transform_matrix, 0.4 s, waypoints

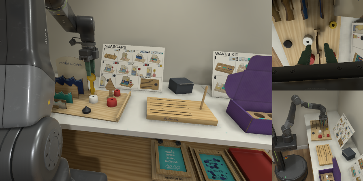R 571 74 152, 0 0 -100, 100 -8 0, 32. Base. Camera -99 -218 377, 91 7 -41, 10 -99 5
matrix: 0.078 0.997 0.000 0.571 0.997 -0.078 -0.001 0.074 -0.001 0.000 -1.000 0.152; gripper: 0.032
base: 0.000 0.000 0.000

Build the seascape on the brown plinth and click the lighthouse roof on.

matrix: 0.078 0.997 0.001 0.571 0.997 -0.078 -0.001 0.074 -0.001 0.001 -1.000 0.115
